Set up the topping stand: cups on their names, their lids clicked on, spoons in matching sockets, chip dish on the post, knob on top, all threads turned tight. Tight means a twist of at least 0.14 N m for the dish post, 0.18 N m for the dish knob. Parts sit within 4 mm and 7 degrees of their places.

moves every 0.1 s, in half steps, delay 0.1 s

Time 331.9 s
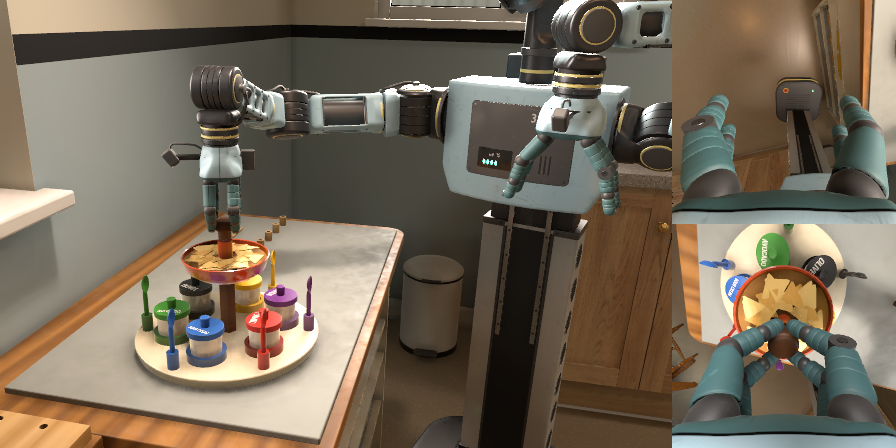C520 R455586485501600500498500600001t520493629i519510630m481511629r481488630e476552556 L579560449500600500415500552112t519566631i519434631m481434631r481566631e655506458

R500504502500648502500
R500504502500648500500
R500504502500648500500
R500504502502650500500
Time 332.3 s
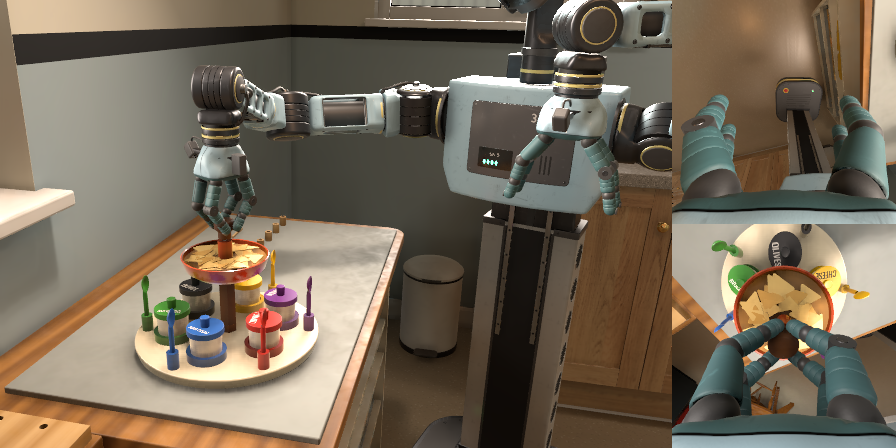C520 R455586485500600499572500569001t520493629i519510630m481511629r481488630e476553556 L579560449500600500415500552112t519566631i519434631m481434631r481566631e655506458

R500504502502650500500
R500504502502650500500
R500504502500648500500
R500504502500648500500
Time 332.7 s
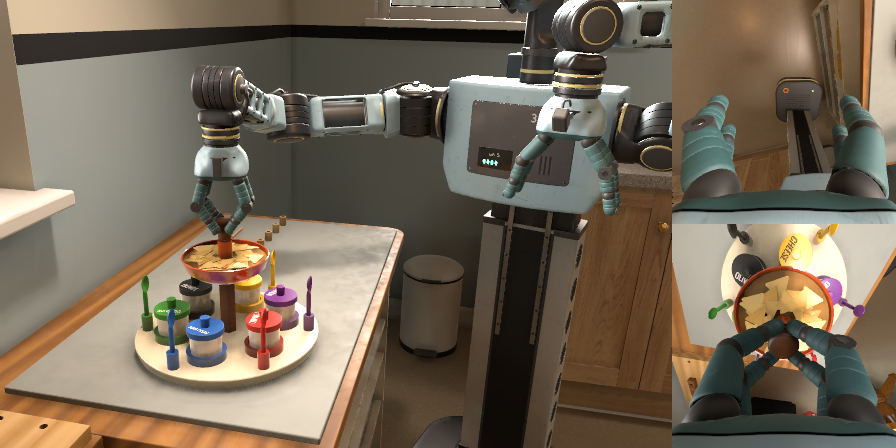C520 R455586485500600500600500493002t520493629i519510630m481511629r481488630e476554555 L579560449500600500415500552112t519566631i519434631m481434631r481566631e655506458

R500504502500650500500
R500504502500650498500e500500496
R500504502500650498500
R500504504500642498500
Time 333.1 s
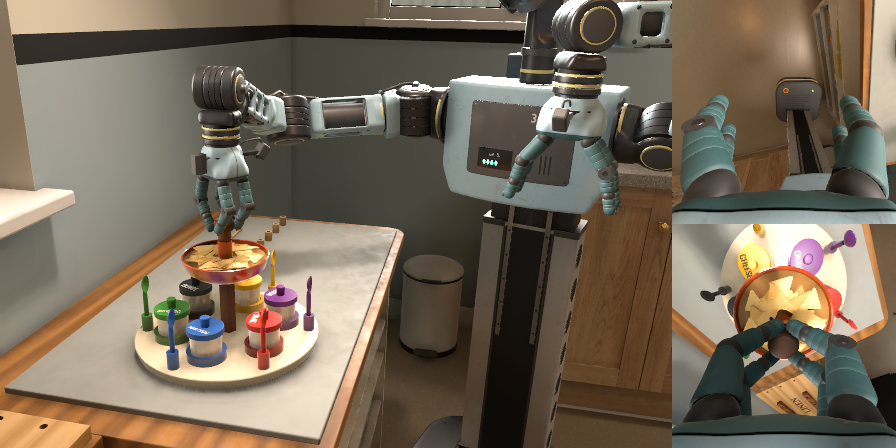C520 R455586485500600500562500422001t520493629i519510630m481511629r481488630e476555555 L579560449500600500415500552112t519566631i519434631m481434631r481566631e655506458

R500504504500602500500
R500504504502558500500
hold
hold
